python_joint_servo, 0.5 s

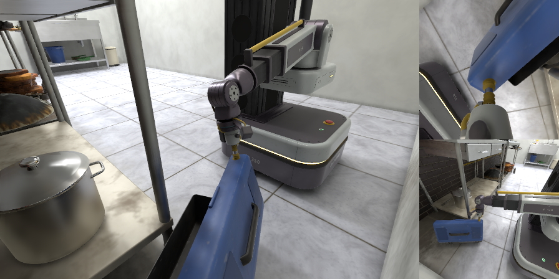R joints 86 79 64 60 14 -81 102, 140 -583 328, 23 5 -97, -16 -98 -8, 0. Torso joints 130. Camera 451 -1000 669, -63 62 -47, 71 70 -3
arm.servo_j([1.495, 1.379, 0.064, 0.060, 0.239, -1.412, 1.778])
arm.gripper.move(0.000)
torso.move(0.130)

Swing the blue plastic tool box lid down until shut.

arm.servo_j([1.718, 1.288, 0.105, 0.101, 0.559, -1.565, 1.548])
